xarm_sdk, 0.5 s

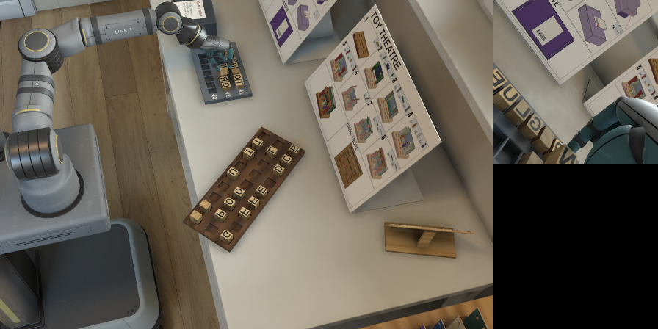R 544 260 64, 13 -19 -97, 98 -10 15, 9, tips 12 23 104, 13 53 105, 6 38 53. Base. Camera 290 -796 1255, 16 52 -84, 97 -26 3
arm.set_servo_cartesian([543.9, 260.4, 63.9, 171.0, 9.9, 82.6])
arm.set_gripper_position(100)
arm.move_thumb(12.5, 23.2, 104.4)
arm.move_index(13.0, 53.0, 105.3)
arm.move_middle(5.6, 37.7, 52.7)
base.move(0.0, 0.0, 0.0)

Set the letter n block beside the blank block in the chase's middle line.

arm.set_servo_cartesian([540.0, 295.0, 57.5, 170.6, 11.5, 88.8])
arm.set_gripper_position(0)
arm.move_thumb(13.5, 33.0, 101.4)
arm.move_index(14.7, 43.4, 102.7)
arm.move_middle(5.5, 37.2, 53.3)
